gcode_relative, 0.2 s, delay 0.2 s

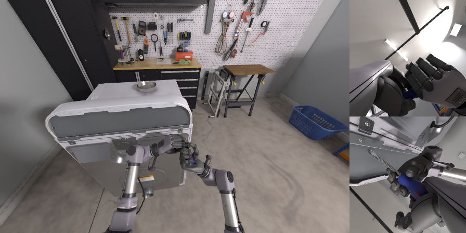R 544 -52 971, 13 14 98, 16 97 -16, 0, tips 26 33 119, 21 39 65, 5 42 64, -11 37 60, -27 36 55. L 583 -55 906, 11 -96 -26, 0 26 -96, 15, tips 14 -32 124, 22 -62 126, 5 -62 126, -11 -55 122, -30 -56 109. Base. Head 0 40. Camera 245 0 1385, 77 0 -64, 0 -100 0

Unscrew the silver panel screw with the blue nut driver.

T1 G91 G1 X0.0 Y0.0 Z0.0 A0.0 B0.0 C0.0 S18.4
T1 M100 (thumb) 0.3 9.7 -0.4
T1 M100 (index) 0.0 1.4 2.9
T1 M100 (middle) 0.0 -3.4 -0.5
T2 G91 G1 X0.0 Y0.0 Z0.0 A0.0 B0.0 C0.0 S0.4
